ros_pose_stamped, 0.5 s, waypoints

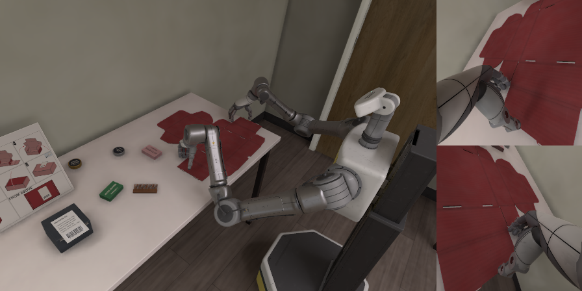R 714 -244 803, -5 -15 -99, 79 60 -13, 84, tips 11 1 133, 24 102 135, 6 101 135, -11 101 131. L 713 236 804, -6 15 -99, -79 60 14, 84, tips 11 -1 133, 24 -102 135, 6 -101 135, -11 -101 131. Base. Camera 66 1061 1748, 40 -67 -62, -82 -57 9
right_pose: {position: {x: 0.7140, y: -0.2439, z: 0.8026}, orientation: {x: 0.440, y: 0.895, z: -0.077, w: 0.008}}
right_gripper: {position: 0.0836}
right_thumb: {thumb_x: 0.0106, thumb_y: 0.0014, thumb_z: 0.1335}
right_index: {index_x: 0.0240, index_y: 0.1018, index_z: 0.1351}
right_middle: {middle_x: 0.0063, middle_y: 0.1006, middle_z: 0.1353}
right_ring: {ring_x: -0.0112, ring_y: 0.1013, ring_z: 0.1313}
left_pose: {position: {x: 0.7134, y: 0.2364, z: 0.8040}, orientation: {x: -0.439, y: 0.895, z: 0.081, w: 0.008}}
left_gripper: {position: 0.0838}
left_thumb: {thumb_x: 0.0106, thumb_y: -0.0015, thumb_z: 0.1335}
left_index: {index_x: 0.0242, index_y: -0.1022, index_z: 0.1350}
left_middle: {middle_x: 0.0063, middle_y: -0.1007, middle_z: 0.1353}
left_ring: {ring_x: -0.0113, ring_y: -0.1013, ring_z: 0.1313}
base: {forward: 0.0000, left: 0.0000, turn_left: 0.000}

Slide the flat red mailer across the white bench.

right_pose: {position: {x: 0.7098, y: -0.2420, z: 0.8033}, orientation: {x: 0.440, y: 0.894, z: -0.083, w: 0.008}}
right_gripper: {position: 0.0827}
right_thumb: {thumb_x: 0.0105, thumb_y: 0.0007, thumb_z: 0.1334}
right_index: {index_x: 0.0252, index_y: 0.0998, index_z: 0.1351}
right_middle: {middle_x: 0.0063, middle_y: 0.1004, middle_z: 0.1353}
right_ring: {ring_x: -0.0113, ring_y: 0.1011, ring_z: 0.1313}
left_pose: {position: {x: 0.7093, y: 0.2383, z: 0.8049}, orientation: {x: -0.439, y: 0.895, z: 0.082, w: 0.008}}
left_gripper: {position: 0.0826}
left_thumb: {thumb_x: 0.0105, thumb_y: -0.0007, thumb_z: 0.1334}
left_index: {index_x: 0.0247, index_y: -0.0998, index_z: 0.1356}
left_middle: {middle_x: 0.0063, middle_y: -0.1003, middle_z: 0.1353}
left_ring: {ring_x: -0.0113, ring_y: -0.1012, ring_z: 0.1313}
base: {forward: -0.1016, left: 0.0445, turn_left: -0.012}
